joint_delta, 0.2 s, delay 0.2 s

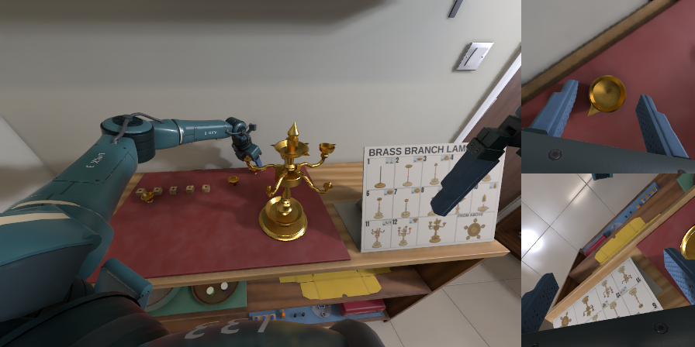R joints 139 43 -100 115 -48 97 -109, 320 -148 343, 0 0 -100, 0 100 0, 110. L joints 92 43 -107 62 -83 52 3, 658 337 67, 41 -11 -91, -27 -96 -1, 62. Torso joints 345. Base. Head 26 37. Camera 108 38 487, 72 35 -60, 44 -90 0

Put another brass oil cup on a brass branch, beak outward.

R501500500499501501500500 L479477478471511466505500 T499 B500500500
